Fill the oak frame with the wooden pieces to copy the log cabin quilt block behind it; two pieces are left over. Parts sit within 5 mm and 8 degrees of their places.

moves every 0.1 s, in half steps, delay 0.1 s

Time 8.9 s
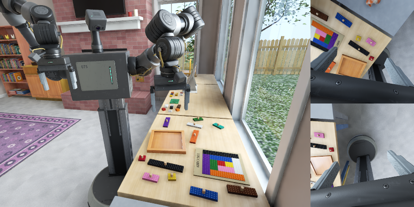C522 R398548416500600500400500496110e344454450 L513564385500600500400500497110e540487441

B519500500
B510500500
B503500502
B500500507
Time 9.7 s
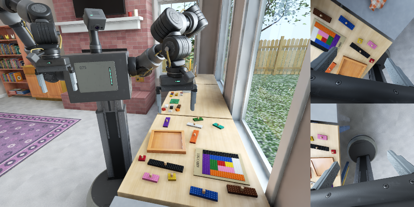C522 R405547411500600500401500490110e348454440 L521564387500600500400500490110e545487444

L502502501 B500500546
B500500552
L501500504 B500500558
R502502501 B500500564
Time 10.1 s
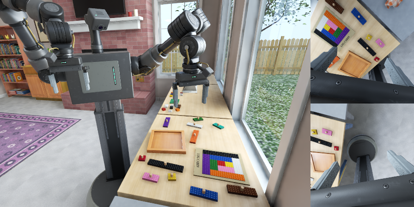C522 R420547410500600500403500474110e359454430 L539563405500600500403500475110e553487465

B500500569
L500504502 B500500574
B500500577
B500500579
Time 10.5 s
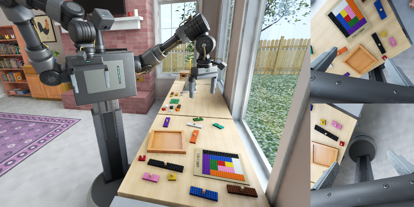C522 R442548413500600500411500454110e378454419 L559564434500600500411500454110e559487496

B500500580
B500500583
L500500500 B500500583
B500500583
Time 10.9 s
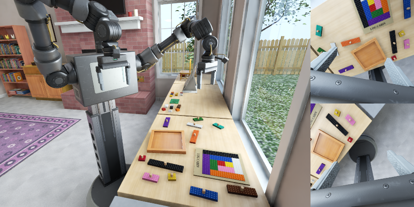C522 R464548422500600500426500433110e401454412 L572564471500600500425500433110e557487531

B500500580
B500500578
B500500576
B500500573
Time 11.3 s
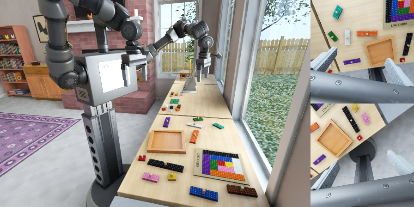C522 R483547435500600500444500417110e424454411 L576564509500600500443500418110e547487564

B500500568
B500500563
B500500557
B500500551
